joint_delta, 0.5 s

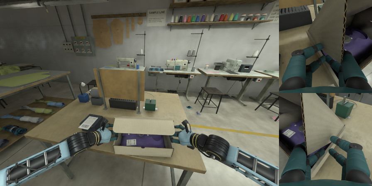R joints 31 69 -48 125 -134 31 -66, 524 -161 123, 70 51 -50, 60 -80 1, 16, tips 19 -14 131, 19 19 130, -19 16 130, -19 -9 129. L joints 27 66 -44 126 34 -35 124, 525 160 118, 74 -45 -49, -52 -85 -1, 0, tips 19 2 130, 19 -12 129, -19 -5 130, -19 5 130. Torso joints 634. Base. Camera 143 4 582, 88 5 -47, 5 -100 0

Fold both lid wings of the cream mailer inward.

R470560513555497475527516t499489501i500505501m500508501r500486502 L504505496497517505491500t499478485i500527486m500531477r500468477
